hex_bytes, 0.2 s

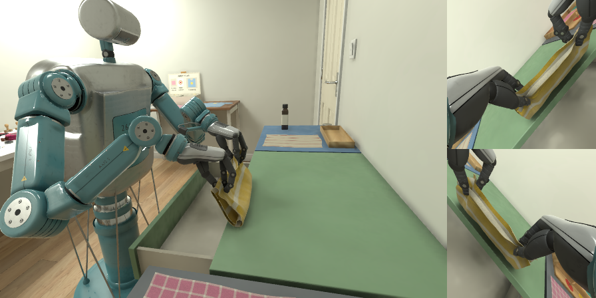R -16 271 544, 32 95 1, 95 -32 4, 0, tips 13 38 125, 18 52 126, 5 53 125. L 26 270 718, 28 95 -16, -83 32 46, 0, tips 16 -40 125, 26 -51 126, 3 -50 126. Base. Camera 1132, -2 30 95, 100 6 0

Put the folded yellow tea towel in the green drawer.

8157248AA7B48237BFFFF8008008008008008008008008008498CA8B284380F848FFF800800800800800800800800800800800800
